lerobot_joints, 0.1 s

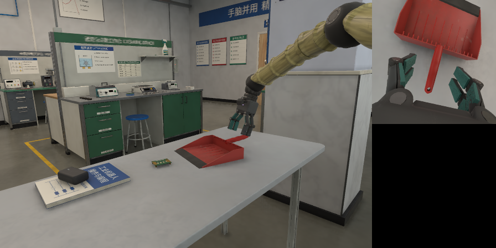R joints 115 45 11 48 -8 -67 73, 857 -717 89, 14 32 -94, 96 -29 5, 86. Torso joints 559. Camera 223 214 375, 71 -67 -22, -69 -73 -3
{"j1.pos": 114.7, "j2.pos": 45.1, "j3.pos": 10.7, "j4.pos": 47.6, "j5.pos": -8.0, "j6.pos": -66.9, "j7.pos": 72.5, "grip.pos": 77, "t1.pos": 559.3}

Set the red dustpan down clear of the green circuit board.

{"j1.pos": 123.2, "j2.pos": 50.0, "j3.pos": 12.9, "j4.pos": 57.5, "j5.pos": -17.5, "j6.pos": -59.3, "j7.pos": 75.6, "grip.pos": 87, "t1.pos": 558.4}
